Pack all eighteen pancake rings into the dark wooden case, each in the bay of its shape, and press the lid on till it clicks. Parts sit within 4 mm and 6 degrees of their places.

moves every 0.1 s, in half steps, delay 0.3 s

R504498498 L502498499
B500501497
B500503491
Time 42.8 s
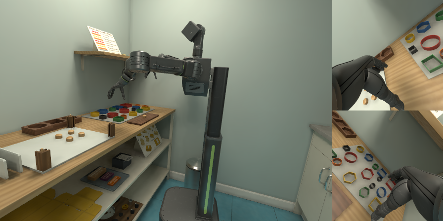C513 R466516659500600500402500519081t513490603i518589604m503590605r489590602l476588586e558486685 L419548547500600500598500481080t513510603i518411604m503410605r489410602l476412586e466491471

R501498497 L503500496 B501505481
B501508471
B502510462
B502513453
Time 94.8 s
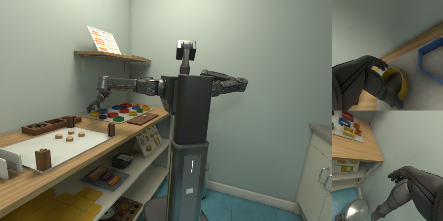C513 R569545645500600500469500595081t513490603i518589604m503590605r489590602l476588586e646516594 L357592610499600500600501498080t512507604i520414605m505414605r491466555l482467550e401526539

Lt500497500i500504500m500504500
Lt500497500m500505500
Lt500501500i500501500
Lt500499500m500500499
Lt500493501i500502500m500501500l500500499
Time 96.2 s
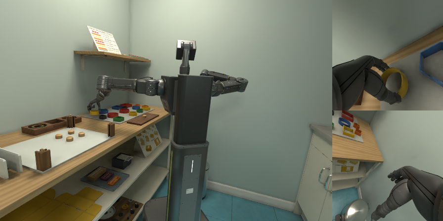C513 R569545646500600500469500595081t513490603i518589604m503590605r489590602l476588586e646516594 L357584610499600500600501498064t513499605i520423606m505422605r491466551l482466546e401524538

L449478389
L440482367r500499498l500499499
L436486358
L437490357
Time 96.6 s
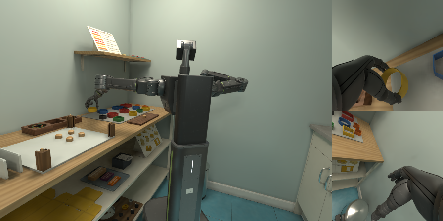C513 R569545646500600500469500595081t513490603i518589604m503590605r489590602l476588586e646516594 L351580598499600500600501498064t513499605i520423606m505422605r492466549l482466544e400524528

L437492357
L437494357
L437496357e525520420
L435498356e526524431
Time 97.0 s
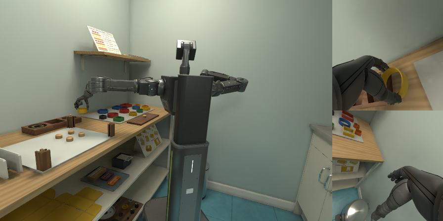C513 R569545645500600500469500595081t513490603i518589604m503590605r489590602l476588586e646516594 L342578577499600501600501498064t513499605i520423606m505422605r492465548l482465544e402526510

L437500357e525524438
L437502357
L437506357t499487501r500499499l500499499
L437508357
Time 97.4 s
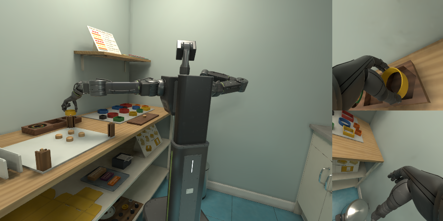C513 R569545645500600500469500595081t513490603i518589604m503590605r489590602l476588586e646516594 L330578551499600501600501498064t513499605i520423606m505422605r492465548l482465544e406530497

L437508355
L437512357
L440514362
L451516388
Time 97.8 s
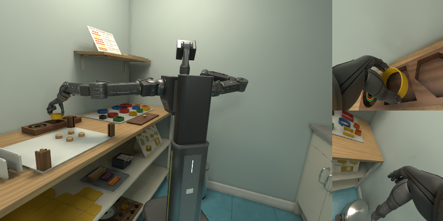C513 R569545645500600500469500595081t513490603i518589604m503590605r489590602l476588586e646516594 L320580530500600501600500498064t512499605i520423606m505422605r492464547l481464543e409531491

L464514419
L480508456
Lt501487500
hold
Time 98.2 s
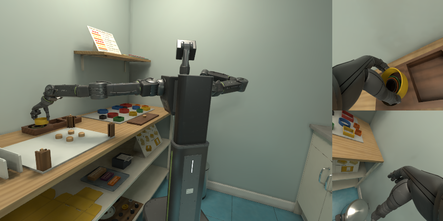C513 R569545645500600500469500595081t513490603i518589604m503590605r489590602l476588586e646516594 L312583510500600501600500498064t512499605i520423606m505422605r492464547l481464543e408531494

hold
L502498499
hold
hold
L502500499
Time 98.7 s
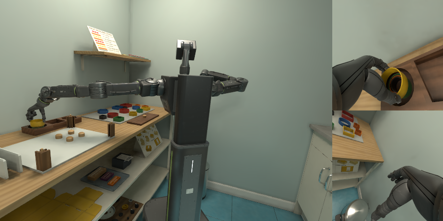C513 R569545645500600500469500595081t513490603i518589604m503590605r489590602l476588586e646516594 L310583508499600500600501498064t512499605i520423606m505422605r492464547l481464543e408531495

L502504499
L502508499
L502510499
L502512499
L502512499
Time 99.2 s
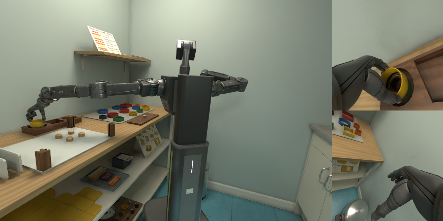C513 R569545645500600500469500595081t513490603i518589604m503590605r489590602l476588586e646516594 L310584508499600500600501498064t512499605i520423606m505422605r492464547l481464543e407531495

L502512499t502487501
L502512499
L502512499
L502510499
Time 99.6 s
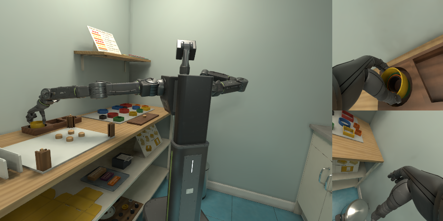C513 R569545645500600500469500595081t513490603i518589604m503590605r489590602l476588586e646516594 L310587508499600500600501498064t513499605i520423606m505422605r492464547l481464543e407532496

hold
hold
hold
L504498498t500488500
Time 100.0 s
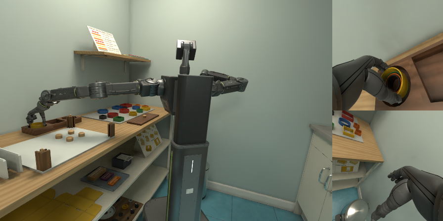C513 R569545645500600500469500595081t513490603i518589604m503590605r489590602l476588586e646516594 L310589508499600500600501498064t513499605i520423606m505422605r492464547l481464543e407532497

hold
Lt499501501i500500501m500501500l501500500
Lt499498501i500499500m500500501
Lt499498501i500501500m500499500
Lt499499501i500501500m500501500
Lt499499501i500501500
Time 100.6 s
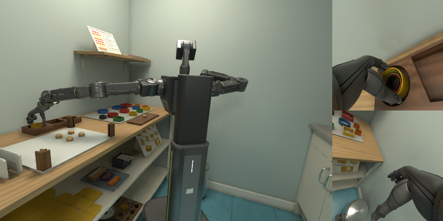C513 R569545645500600500469500595081t513490603i518589604m503590605r489590602l476588586e646516594 L310589508499600500600501498067t513501606i520422606m505421606r492464547l482464543e407532497

Lt499501500m500501500
Lt498507498
Lt498509497
Lt499509497
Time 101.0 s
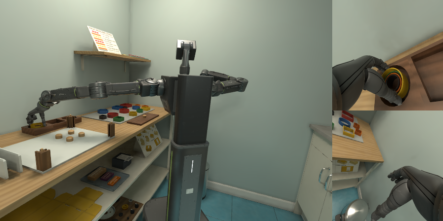C513 R569545645500600500469500595081t513490603i518589604m503590605r489590602l476588586e646516594 L310589508499600500600501498067t512501606i520422606m505421606r492464547l482464543e407532497

Lt500504499
Lt501501500
Lt501499501
hold
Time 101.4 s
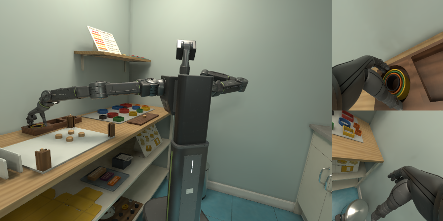C513 R569545645500600500469500595081t513490603i518589604m503590605r489590602l476588586e646516594 L310589508499600500600501498076t510511603i520422606m505421606r492464547l482464543e407532497

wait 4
L503498501
hold
hold
hold
L502486499t501493501i500502500m500503500r500502509l500503507
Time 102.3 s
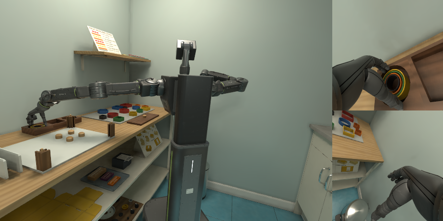C513 R569545645500600500469500595081t513490603i518589604m503590605r489590602l476588586e646516594 L310589508499600500600501498075t511509603i520422606m505421606r492464547l482464543e407532497

L504474500t501487501i500503500m500504500
L515462513500502500500t501486501i500503500m500504500
L530454528500504500500t501490500i500503500m500505500
L549438554500508500500t500496500i500503500e529502445
L569424575501510502500t500499500i500499500m500501500e531504442
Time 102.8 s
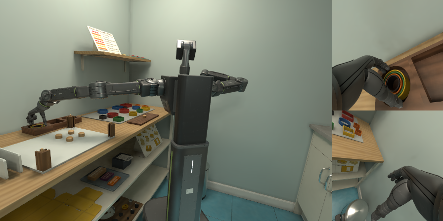C513 R569545645500600500469500595081t513490603i518589604m503590605r489590602l476588586e646516594 L310587509499600500600501498063t512501605i520424606m505424606r492466554l482467549e407531495

L585428594501512502500t500494500i500503500m500503499r500500499e529508450
L594442603500514500500t501500500i500499500m500501500r500500499
L600468611500514500500t500495500i500502500m500503499
L603486616499516498500t500502500m500499500
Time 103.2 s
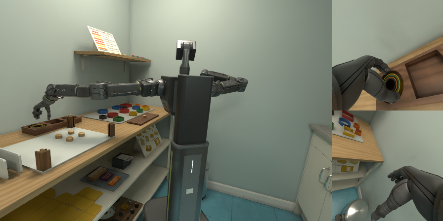C513 R569545645500600500469500595081t513490603i518589604m503590605r489590602l476588586e646516594 L320576520498600500600502493054t512494605i520426606m505428606r492466556l482467550e412532486

L606496619501516497500t500501500r500500501
L607500621501518497500
L606512619501518497500e491502513
L606524617501516497500
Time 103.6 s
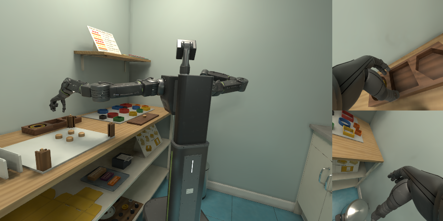C513 R569545645500600500469500595081t513490603i518589604m503590605r489590602l476588586e646516594 L334572536498600499599502486050t513491605i520428606m505429605r492466555l482467550e415532483

L603536616501516497500
L603540616501516497500
L603544616501516497500
L605542615502516499500
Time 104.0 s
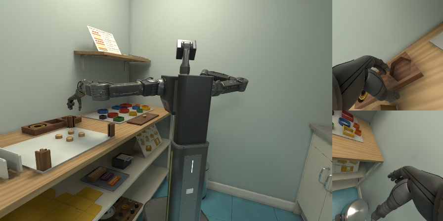C513 R569545645500600500469500595081t513490603i518589604m503590605r489590602l476588586e646516594 L350574556498600499597502477052t513493605i520428606m505428605r492466556l482467550e413531486

L604542614502516499500
L599540609502516499500
L582534589501514497500
L561526564
